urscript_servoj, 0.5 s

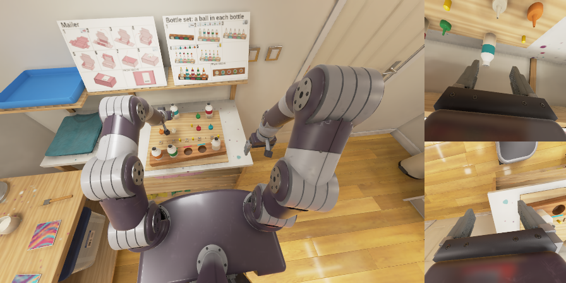R joints 16 5 21 127 0 27 -16, 319 -263 203, 0 0 -100, 0 100 0, 94. L joints 0 32 35 80 1 -17 -1, 649 188 169, 75 0 -66, 0 100 1, 68. Torso joints 791. Base. Camera 12 -9 803, 54 -7 -84, -13 -99 0
servoj([0.2802, 0.0802, 0.3650, 2.2161, 0.0004, 0.4796, -0.2806]) # right
rq_move(0) # right
servoj([-0.0026, 0.5636, 0.6160, 1.3958, 0.0206, -0.2887, -0.0225]) # left
rq_move(70) # left
set_torso([0.791])
set_base([0.000, 0.000, 0.0000])

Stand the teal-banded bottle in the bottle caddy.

servoj([0.2814, 0.0786, 0.3650, 2.2180, 0.0014, 0.4802, -0.2827]) # right
servoj([-0.0417, 0.8121, 0.4859, 1.1192, 0.0496, -0.1565, -0.0472]) # left
set_base([0.000, 0.000, -0.0002])
